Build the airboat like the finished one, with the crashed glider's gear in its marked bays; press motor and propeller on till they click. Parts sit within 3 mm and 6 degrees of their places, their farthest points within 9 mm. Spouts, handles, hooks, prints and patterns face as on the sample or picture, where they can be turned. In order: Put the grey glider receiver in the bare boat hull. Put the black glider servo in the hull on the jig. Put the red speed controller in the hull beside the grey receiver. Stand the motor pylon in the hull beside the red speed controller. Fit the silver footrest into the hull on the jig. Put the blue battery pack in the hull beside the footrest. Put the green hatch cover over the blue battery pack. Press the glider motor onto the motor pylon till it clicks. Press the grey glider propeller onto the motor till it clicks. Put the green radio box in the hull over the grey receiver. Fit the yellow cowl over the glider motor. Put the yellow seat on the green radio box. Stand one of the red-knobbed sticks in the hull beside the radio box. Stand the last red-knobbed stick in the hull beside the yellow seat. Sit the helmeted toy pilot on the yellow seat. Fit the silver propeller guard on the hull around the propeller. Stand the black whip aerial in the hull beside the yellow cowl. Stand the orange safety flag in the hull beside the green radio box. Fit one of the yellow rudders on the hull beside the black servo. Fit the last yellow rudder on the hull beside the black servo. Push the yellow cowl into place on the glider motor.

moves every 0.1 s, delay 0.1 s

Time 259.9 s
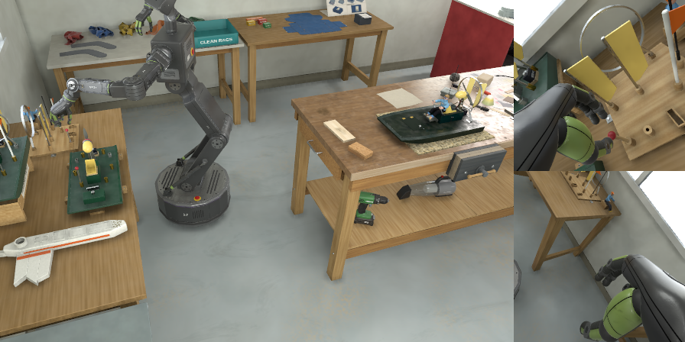C539 R328733898500600498434498425064t515507624i524586625m506587626r490541566l479539559e390739934 L269768681499600501595500532027t515474624i524432625m506432625r490460566l478461560e367716670

hold
hold
L502505499501500500500
L502512498
L502515498
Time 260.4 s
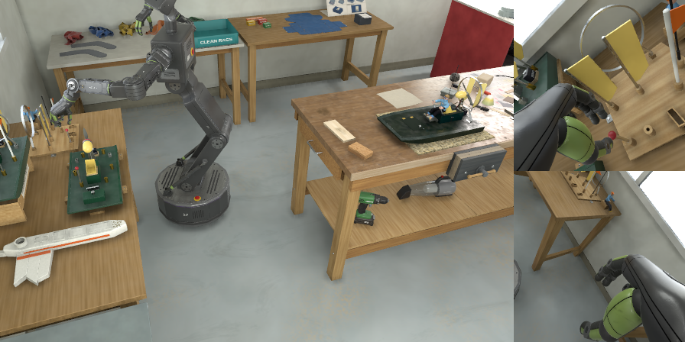C539 R328733898500600498434498425064t515507624i524586625m506587626r490541566l479539559e390739934 L270768680499600501595500532027t515474624i524432625m506432625r490460566l478461560e368715670

L501515499t500495500i500504500m500505500
L501512499
L501509500t500495500i500504500m500505500
Lt500496500i500504500m500505500
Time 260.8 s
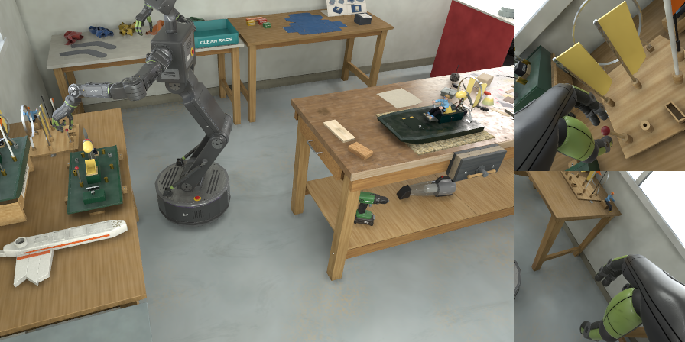C539 R328733898500600498434498425064t515507624i524586625m506587626r490541566l479539559e390739934 L270775680500600502595500532021t515471624i524435625m506436625r490460566l478461560e367716670

L501501501t500497500i500504500m500505500
Lt500496500i500504500m500505500
Lt500496500i500504500m500505500
Lt500501500i500504500m500505500
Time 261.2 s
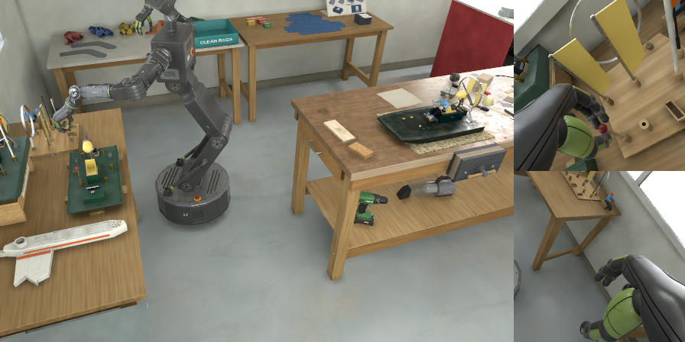C539 R328733898500600498434498425064t515507624i524586625m506587626r490541566l479539559e390739934 L270776680499600502595500532012t515467624i524440625m506441625r490460566l478461560e367716670

Li500504500m500500499
Li500505500m500499499
Li500505500
Lt501491498i499502499m500505499r500500499l501500499
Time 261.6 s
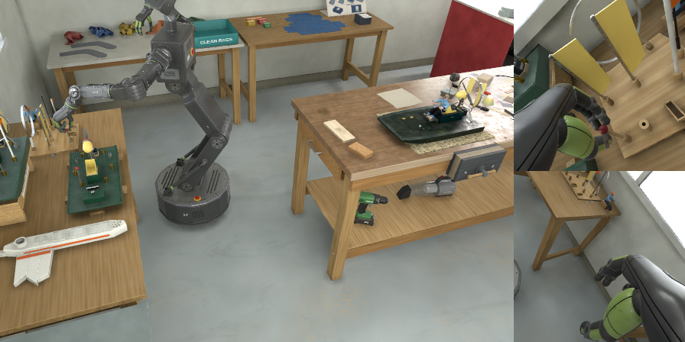C539 R328733898500600498434498425064t515507624i524586625m506587626r490541566l479539559e390739934 L270776680499600502595500532011t515469625i524444626m506443625r490460566l478461560e367716670

Lt502484495i498504497m499508497r500500497l501500497
L500497500t501487496i498502498m499506498
L500491500t501487496i499505498m499506497r500500497l501500497
L501484500t501487496i499507498m500508497r500500497l501499497
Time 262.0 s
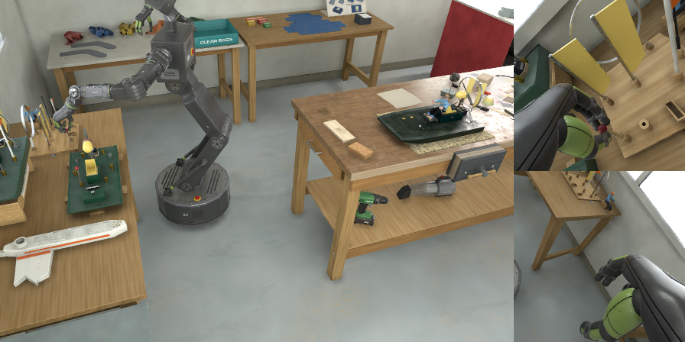C539 R328733898500600498434498425064t515507624i524586625m506587626r490541566l479539559e390739934 L270776680499600502595500532007t515466624i524444625m506444625r490460563l479461557e367716670

L501479500
L503476499r500500497l500500498
L513474496l500500498
L527472492r500499497l500500498
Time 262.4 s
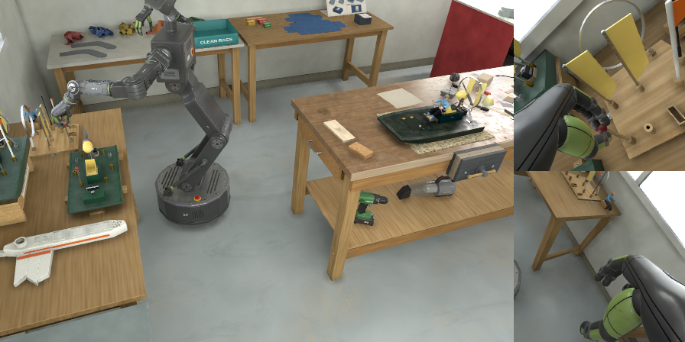C539 R328733898500600498434498425064t515507624i524586625m506587626r490541566l479539559e390739934 L270768679499600502595500532006t516466624i524445625m506444625r490460560l479460554e368715670

L541473486e542462503
L552476481t500486495i498507497m499508496l500499499e552460508
L557480476r499499499l500499499e555464513
L556482472t500484495m500509496
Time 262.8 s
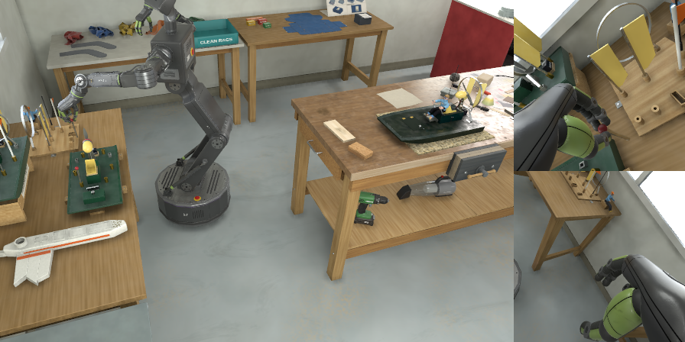C539 R328733898500600498434498425064t515507624i524586625m506587626r490541566l479539559e390739934 L286758674499600501595500532006t516466624i524445625m506444625r490459558l479460552e385700671

L554484468t501482494i498508497m500510495r500499499l500499499
L551485465t500484495i498507497m500509496r500499499
L548487461t500486496m499508496l500499499
L545489458t500487496i498506498r500499499
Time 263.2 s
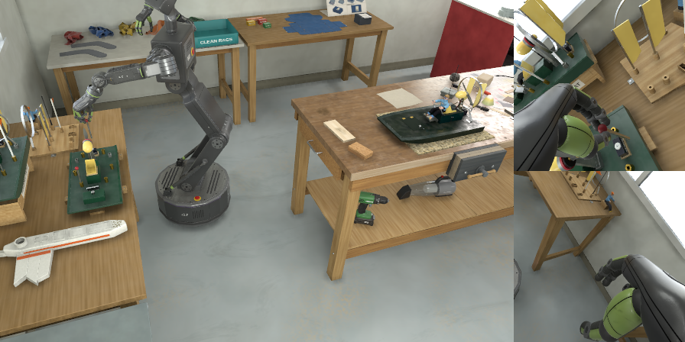C539 R329733898500600498434498425064t515507624i524586625m506587626r490541566l479539559e390739934 L309751660499600502595501532006t515465624i524445625m506444625r490458556l478459551e406691679

L541490453
L537492449i499506498
L531495445t500486495i499507497
L525499443t500484494i499508497m500509495
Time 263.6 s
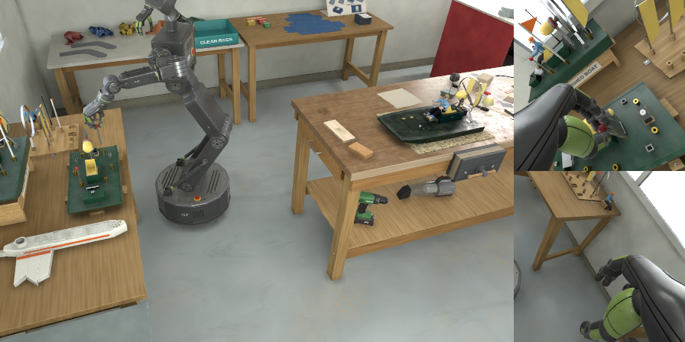C539 R329733898500600498434498425064t515507624i524586625m506587626r490541566l479539559e390740934 L327747640498600502595501532006t515466624i523444625m506445625r490457556l478458551e416696682

L519504441t500482494m500510495
L514510441499500499500t501481493i498509497
L508519447
L504526457
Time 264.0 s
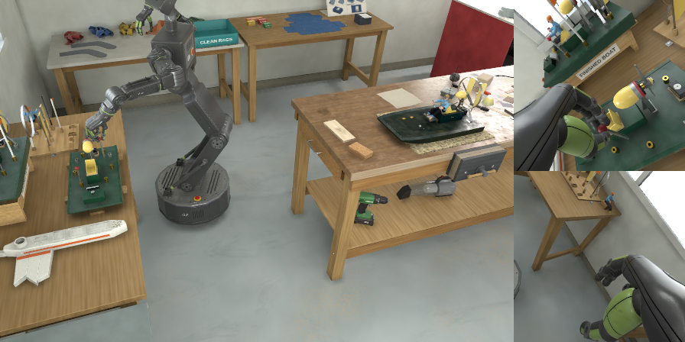C539 R329733898500600498434498425064t515507624i524586625m506587626r490541566l479539559e390740934 L336748615498600502595501532006t515465624i524445625m506445625r490457556l478458551e409705676

L502527473
L500523487498500499500
L500512496t500484495i498507497m499509495
Lt499488496i498505498m500508496
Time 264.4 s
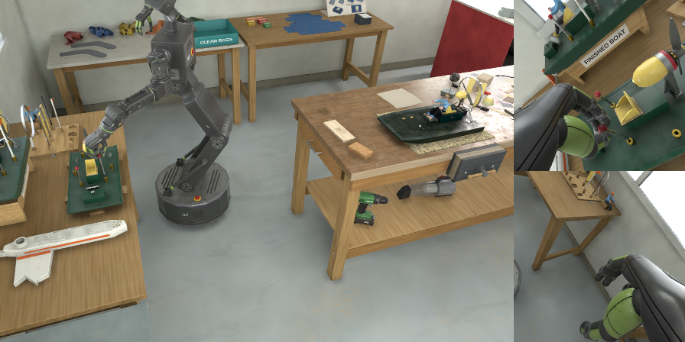C539 R329733897500600498434498425064t515507624i524586625m506587626r490541566l479539559e390740934 L337760602498600502595501531006t515465624i524445625m506445625r490457556l478458551e397712671

L500499501m500508496
hold
hold
L500501502
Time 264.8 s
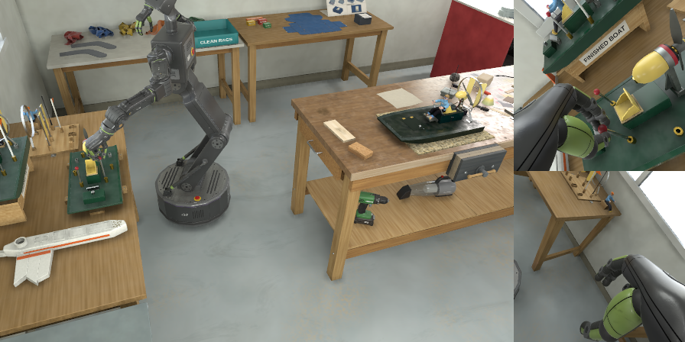C539 R329733898500600498434498425064t515507624i524586625m506587626r490541566l479539559e390740934 L337761602499600501595501531006t515466624i523445625m506445625r490457556l478458551e397712671

L501502503
L501502503
L500502502
hold
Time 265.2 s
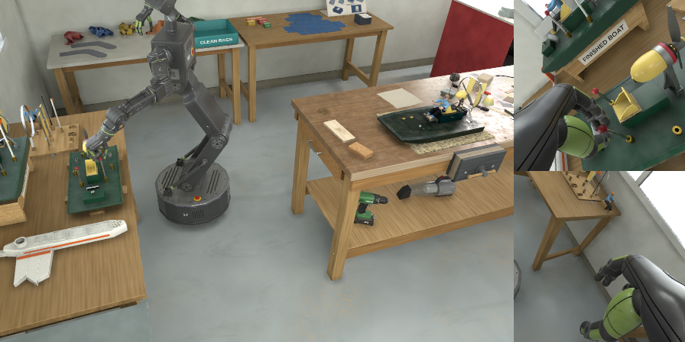C539 R329733897500600498434498425064t515507624i524586625m506587626r490541566l479539559e390739934 L338762602499600501595501531006t515466624i523445625m506445625r490457556l478458551e398712672

hold
hold
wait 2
L499498502
hold
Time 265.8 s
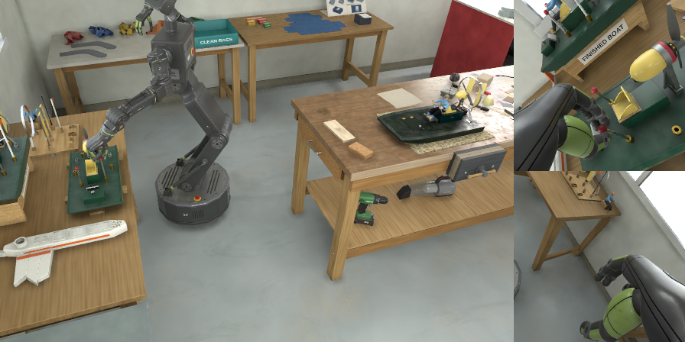C539 R329733897500600498434498425064t515507624i524586625m506587626r490541566l479539559e390739934 L338762602499600501595501532006t515466624i523445625m506445625r490457556l478458551e398713672

hold
hold
L500500500
L501502500
hold
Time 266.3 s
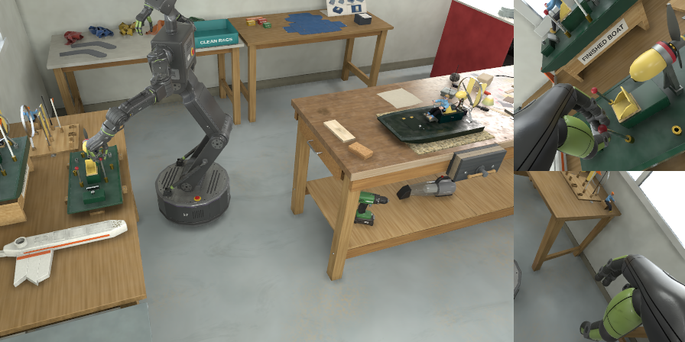C539 R329733897500600498434498425064t515507624i524586625m506587626r490541566l479539559e390739934 L338763602499600501595501532006t515466624i523445625m506445625r490457556l478458551e398713671

hold
hold
L499499501
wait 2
L499500501
L499502501
L499503501
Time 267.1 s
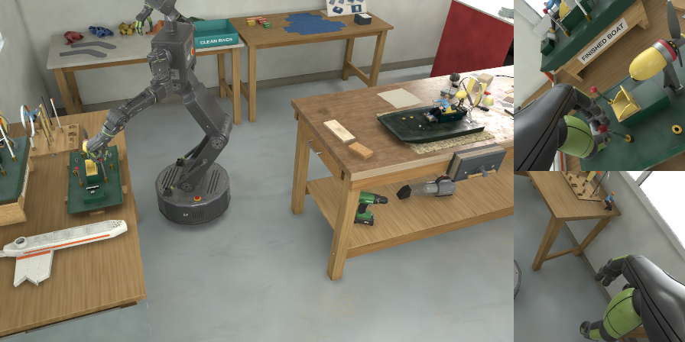C539 R329733897500600498434498425064t515507624i524586625m506587626r490541566l479539559e390739934 L338763602499600501595501532006t515466624i523445625m506445625r490457556l478458551e398713671

L499503501501500500500
L499503501501500499500
L499503500
Lt499486495m499509495
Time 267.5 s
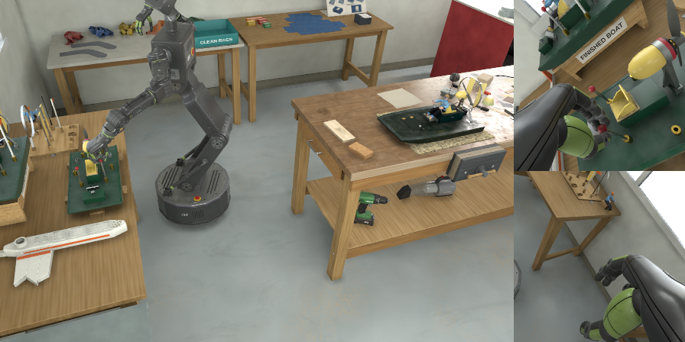C539 R329733898500600498434498425064t515507624i524586625m506587626r490541566l479539559e390739934 L337765602499600502595500532006t515466624i523445625m506445625r490457556l478458551e397714671

Lt499484495i499507497m499510495
Lt500482494i499508497
Lt500481493m500511494
Li498507497
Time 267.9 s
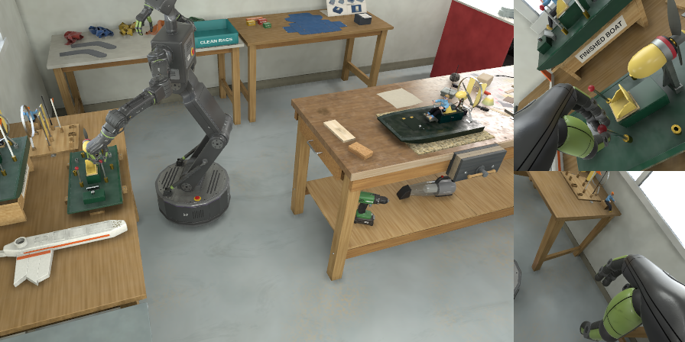C539 R329733898500600498434498425064t515507624i524586625m506587626r490541566l479539559e390739934 L337765602499600502595500532006t514466624i524446625m506445625r490457556l478458551e397714671

hold
L500501501
L500502501500500501500
L501504501
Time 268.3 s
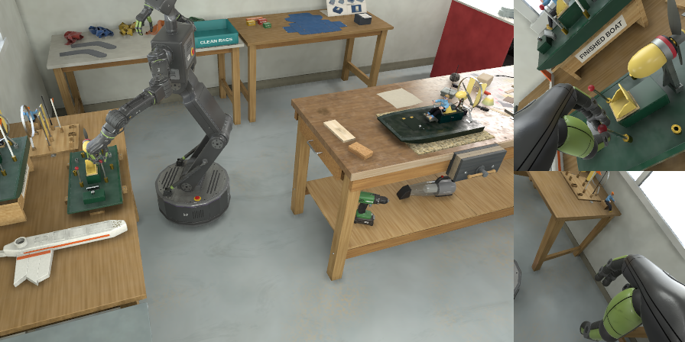C539 R329733898500600498434498425064t515507624i524586625m506587626r490541566l479539559e390739934 L337766602499600502595500532006t514465624i524445625m507444625r490457556l478458551e397714671

L501505501
L500506501
L500506500
L500505500
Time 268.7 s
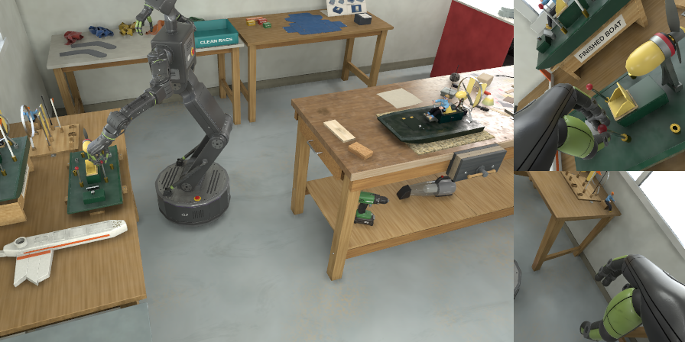C539 R329733898500600498434498425064t515507624i524586625m506587626r490541566l479539559e390739934 L338767602498600502595501532006t514466624i524446625m507445624r490457556l478458551e397715671

L499505501
L499504501
hold
Lt501481493
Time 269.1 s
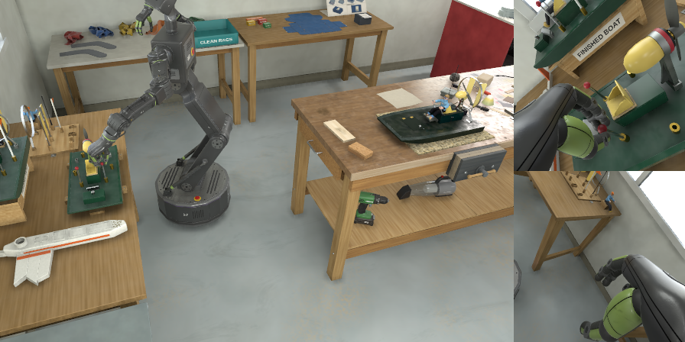C539 R329733898500600498434498425064t515507624i524586625m506587626r490541566l479539559e390739934 L338769602498600502595501532006t514466624i524446625m507445624r490457556l478458551e397715671

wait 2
L500502500
L500503500
L500503501
L499500501500500501500t503485495i498509497m498508497
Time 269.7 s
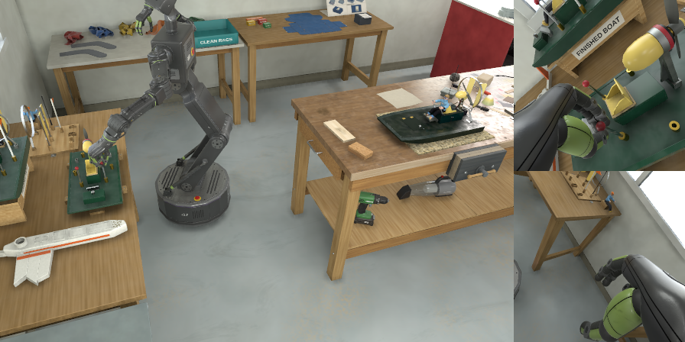C539 R329733897500600498434498425064t515507624i524586625m506587626r490541566l479539559e390739934 L338771602499600502595501532000t513459622i524446625m507451621r490457556l478458551e397716671

Lt504492498m499503499
Lt503495499i498507498m500501501
Lt502494498
Lt501496499i499503499m500501500
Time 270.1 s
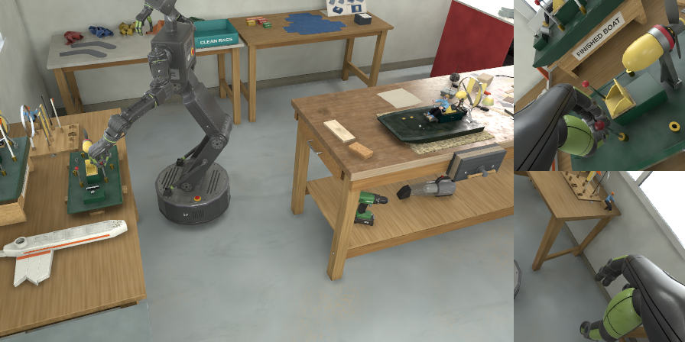C539 R329733897500600498434498425064t515507624i524586625m506587626r490541566l479539559e390739934 L338771602498600502595501532000t514461623i523446625m506452622r490457556l478458551e397716671

L499499501t500499500i501500500m500500499
Lt500501500i501498500m500498499
Lt500503500i500496500m500496500
Lt501510500i501489500m500486501r500501502l500501501
Lt501511501i500489500m500483502r500502506l501503503
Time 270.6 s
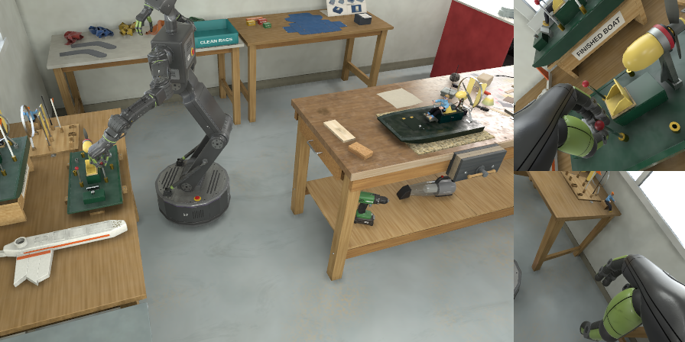C539 R329733897500600498434498425064t515507624i524586625m506587626r490541566l479539559e390739934 L338771602498600502595501532006t513465623i524441625m506446622r490458556l478458551e397716671

Lt501508501m500488502r500501505l500501504
Li499497500m500495502r500501503l500501503
Lm500498501r500500502l501501506
Lt501501500m500499501r500500502
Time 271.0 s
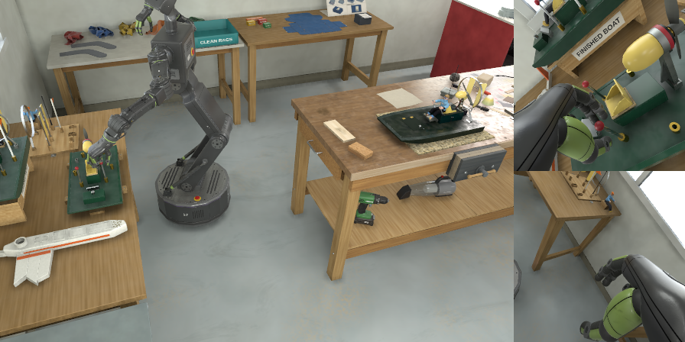C539 R329733897500600498434498425064t515507624i524586625m506587626r490541566l479539559e390739934 L337771602498600502595501532024t514472624i524433625m506434625r490459561l478460555e397716671

Lr500500502
L499498501r500500502
L498498501r500500502
L498499501r500500502
